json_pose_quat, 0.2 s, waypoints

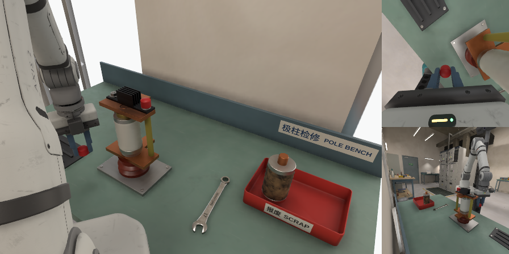R 47 486 141, 0 0 -100, 98 19 0, 26. Base. Camera 162 -135 594, 25 79 -56, 95 -30 0
{"arm": {"position": [0.047, 0.486, 0.141], "rotation": [0.002, 0.636, 0.771, -0.002], "gripper": 0.026}, "base": [0.000, 0.000, 0.000]}

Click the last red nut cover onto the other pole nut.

{"arm": {"position": [0.059, 0.496, 0.196], "rotation": [0.003, 0.637, 0.771, -0.002], "gripper": 0.000}}
